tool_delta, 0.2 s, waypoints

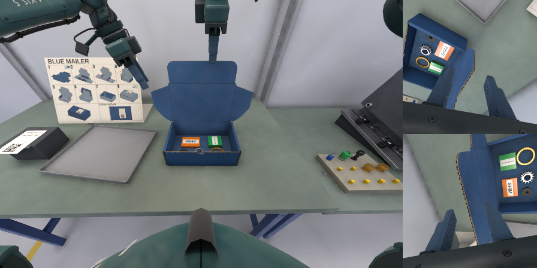R 32 80 442, 1 94 34, 0 34 -94, 43. L -187 160 442, 30 95 11, -30 -2 96, 45. Base. Head 0 41. Camera 407, 0 66 75, 100 0 0

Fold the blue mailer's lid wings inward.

R500500500500501499500 L498505499500499494500 B500500500 E500500
